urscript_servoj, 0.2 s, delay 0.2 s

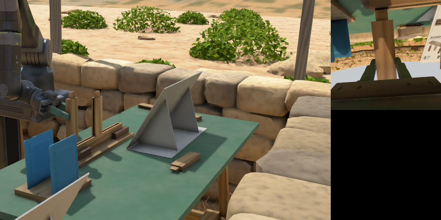R joints 65 56 111 111 71 12, 425 -266 178, 97 0 -25, 0 100 0, 45. Torso joints 529. Base. Camera 1304 -1474 615, -38 88 -27, 91 41 4
servoj([1.1378, 0.9837, 1.9356, 1.9452, 1.2342, 0.2123])
rq_move(151)
set_torso([0.529])
set_base([0.000, 0.000, 0.0000])

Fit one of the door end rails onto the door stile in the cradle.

servoj([1.1313, 0.9929, 1.9328, 1.9529, 1.2358, 0.2055])
rq_move(175)
